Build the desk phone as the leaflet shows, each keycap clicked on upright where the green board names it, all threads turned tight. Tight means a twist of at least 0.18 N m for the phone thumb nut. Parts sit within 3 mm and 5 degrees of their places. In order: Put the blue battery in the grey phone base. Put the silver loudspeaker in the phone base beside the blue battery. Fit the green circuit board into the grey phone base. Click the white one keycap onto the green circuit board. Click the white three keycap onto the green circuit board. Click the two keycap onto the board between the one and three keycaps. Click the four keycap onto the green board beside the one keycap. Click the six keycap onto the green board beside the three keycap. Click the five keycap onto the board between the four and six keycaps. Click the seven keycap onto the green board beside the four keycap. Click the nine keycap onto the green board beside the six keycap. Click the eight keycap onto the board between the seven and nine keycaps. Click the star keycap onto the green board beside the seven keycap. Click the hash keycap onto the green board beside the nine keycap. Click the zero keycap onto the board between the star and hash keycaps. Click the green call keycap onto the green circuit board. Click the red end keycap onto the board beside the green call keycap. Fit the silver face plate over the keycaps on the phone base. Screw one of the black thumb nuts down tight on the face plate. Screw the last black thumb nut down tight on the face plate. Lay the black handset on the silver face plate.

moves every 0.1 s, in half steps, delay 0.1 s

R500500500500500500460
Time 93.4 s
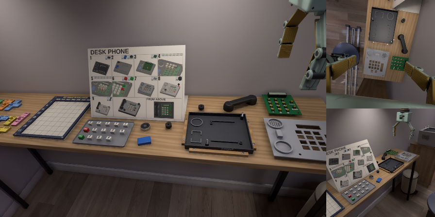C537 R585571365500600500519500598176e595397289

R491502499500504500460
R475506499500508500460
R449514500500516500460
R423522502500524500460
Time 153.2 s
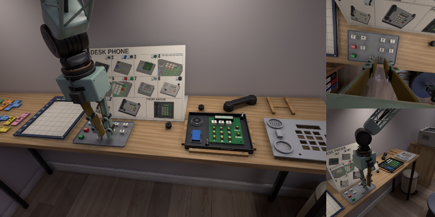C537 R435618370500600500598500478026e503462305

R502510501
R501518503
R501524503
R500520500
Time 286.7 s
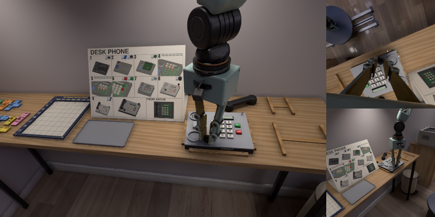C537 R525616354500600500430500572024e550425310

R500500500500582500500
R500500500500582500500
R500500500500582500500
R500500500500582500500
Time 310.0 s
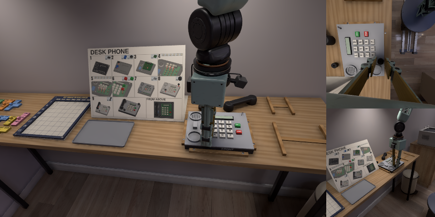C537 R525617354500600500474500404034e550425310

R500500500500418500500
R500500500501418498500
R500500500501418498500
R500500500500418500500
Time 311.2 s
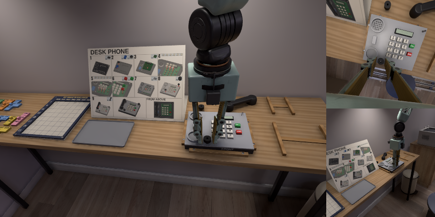C537 R525617354499600500600501499034e550425310

R502500501501418498500
R500500500500418500500
R500500500500418500500
R500500500500418500500
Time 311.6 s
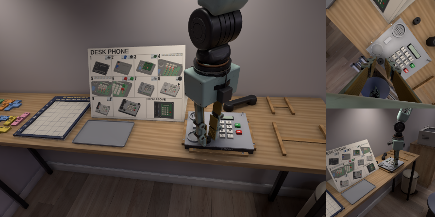C537 R525617354500600500582500557034e550425310

R500500500500418500500
R500500500500418500500
R500500500500418500500
R500500500501418498500
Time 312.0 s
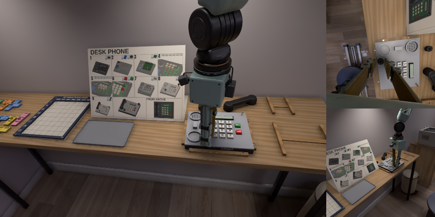C537 R525617354500600500535500594034e550426310

R500500500501418498500
R500500500500418500500
R500500500500418500500
R500500500500418500500
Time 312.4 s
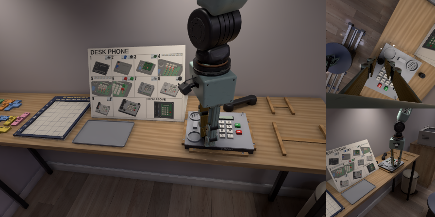C537 R525617354500600500475500597034e550426310

R498500499500418500500
R500500500500418500500
R500500500500418500500
R500500500500418500500
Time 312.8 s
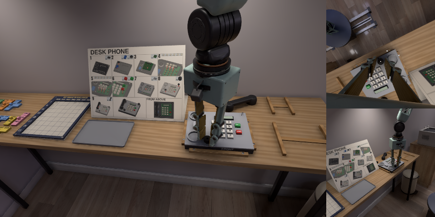C537 R525617354500600500424500565034e550426310

R501500503500418500500
R500500500500418500500
R500500500500418500500
R500500500500420500500
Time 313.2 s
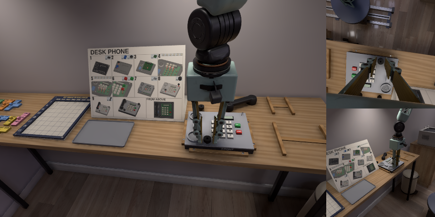C537 R525617354500600500401500510034e550426310

R500500500500444500500
R500500500
hold
R500500500500502500479
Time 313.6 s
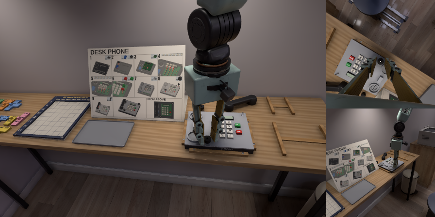C537 R525617354500600500403500478034e550426310

R500500500
hold
hold
hold
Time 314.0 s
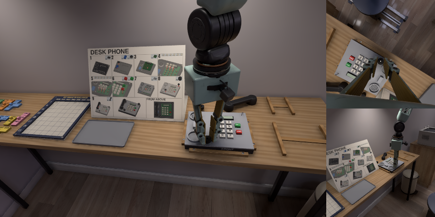C537 R525617354500600500402500478024e550426310

hold
R500500500500502500500
R500500500500528500500
R500500500500560500500
R500500500500578500500
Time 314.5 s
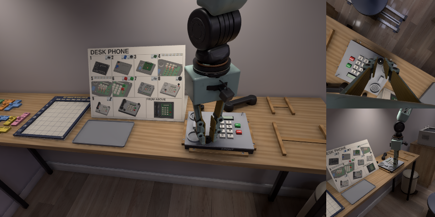C537 R525617354500600500401500486024e550426310

R500500500500584500500
R500500500500584500500
R500500500500584500500
R500500500500584500500
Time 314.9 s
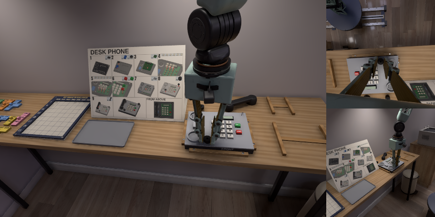C537 R525617354500600500410500544024e550426310

R500500500500584500500
R500500500500582500500
R500500500500584500500
R500500500500584500500
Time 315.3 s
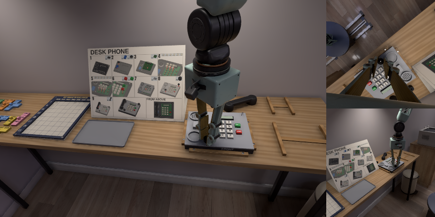C537 R525617354500600500452500588024e550426310

R500500500500584500500
R500500500500584500500
R500500500500584500500
R500500500500582500500
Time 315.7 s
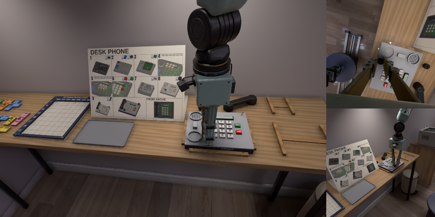C537 R525617354500600500513500599024e550426310

R500500500500582500500
R500500500500584500500
R500500500500584500500
R500500500500584500500
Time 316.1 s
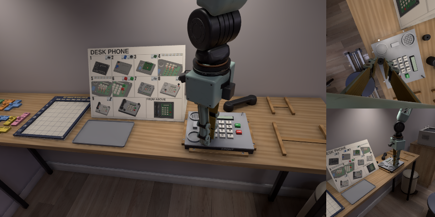C537 R525617354500600500568500573024e550426310

R500500500500584500500
R500500500500584500500
R500500500500584500500
R500500500500584500500
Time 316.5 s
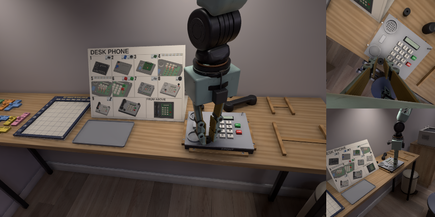C537 R525617354500600500598500520024e550426310

R500500500500584500500
R500500500500584500500
R500500500502584501500
R500500500500584500500
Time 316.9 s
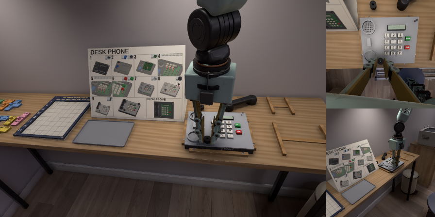C537 R525617354500600500591500459024e550426310

R500500500500584500500
R500500500499584502500
R500500500500584500500
R500500500500586500500
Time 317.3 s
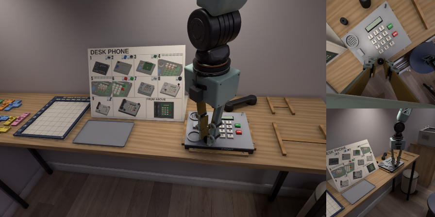C537 R525617354500600500551500414024e550426310

R500500500500586500500
R500500500502586501500
R500500500500586500500
R500500500500582500500
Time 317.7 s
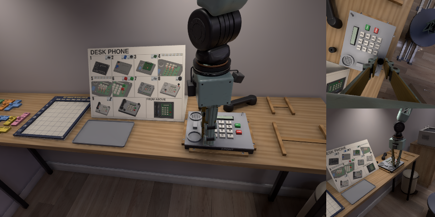C537 R525617354500600500492500400025e550426310

R500500500500556500500
R500500500502526501500
hold
hold
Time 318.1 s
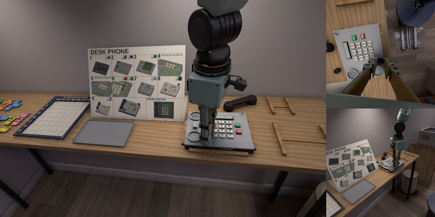C537 R525617354500600501453501412024e550426310

R500500500498500499510
hold
R500500500500500500500
hold
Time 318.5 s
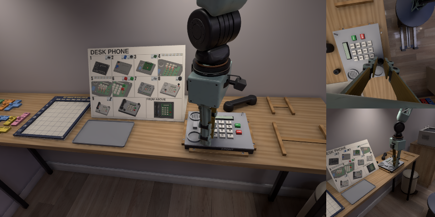C537 R525617354500600500453500412025e549426310

hold
hold
R500494500
R501480503500498500500
R501466510500492500503
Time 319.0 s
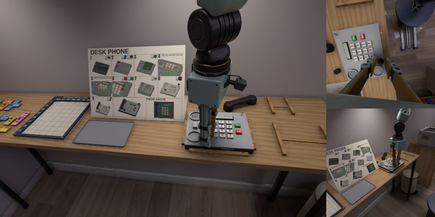C537 R525617354500600500453500412035e550425310

R501460526500480500500
R503468539500468500500
R503482546498464499500
R503494546500462500500
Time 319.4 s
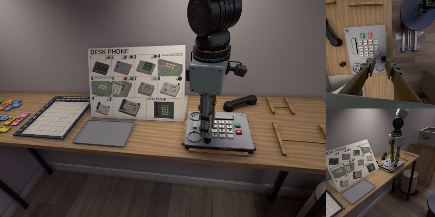C537 R526609359500600501465500406038e553422308

R502500548500462500500
R502502548500462500500
R502502548501462498500
R505500547503462499500
